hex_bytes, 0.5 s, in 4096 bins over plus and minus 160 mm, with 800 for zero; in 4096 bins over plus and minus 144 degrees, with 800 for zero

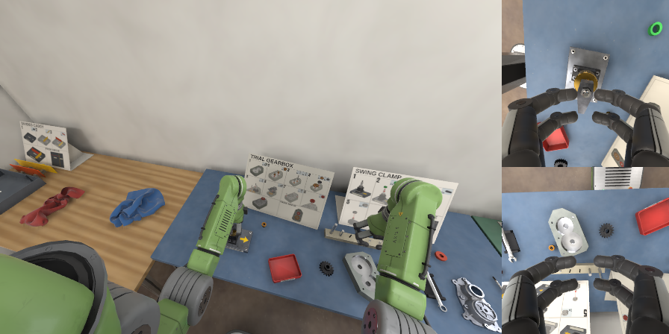R 407 605 281, 0 100 0, -97 0 24, 22, tips 18 -19 131, 18 19 130, -18 19 130, -18 -19 131. L -62 708 400, 0 100 0, 8 0 100, 21, tips 18 19 131, 18 -18 130, -18 -18 130, -18 18 131. Base. Camera 835, 0 67 74, 100 0 0

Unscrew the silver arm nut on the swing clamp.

800800800800800800D3780080080080080080080080080080080080087574580E801805B45D5D800800800800800800800800800800800800800800800
